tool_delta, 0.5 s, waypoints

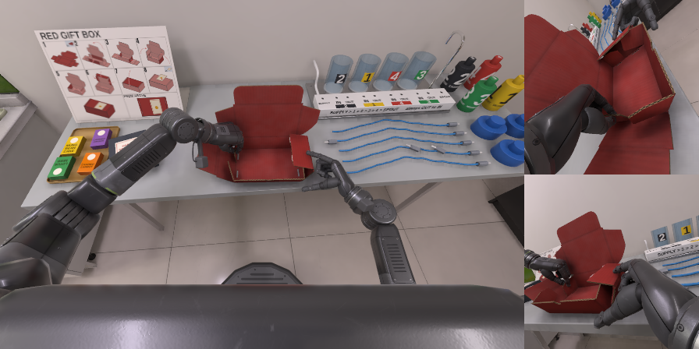R 141 544 351, -87 38 31, 14 -41 90, 68, tips 15 -9 124, 17 105 124, 6 44 74, -9 40 66, -21 39 59. L -91 548 432, 3 98 21, -93 10 -36, 0, tips 11 -44 123, 17 -54 125, 6 -45 63, -10 -43 56, -22 -42 51. Base. Head 0 58. Camera 1456, 0 85 53, 100 0 0

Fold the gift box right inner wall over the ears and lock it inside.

R501499507501500501496t500503500i496493502m500500500r500500500l500500500 L502504510498501500500t512466480i507534479m500501501r500500500l500500500 B500500500
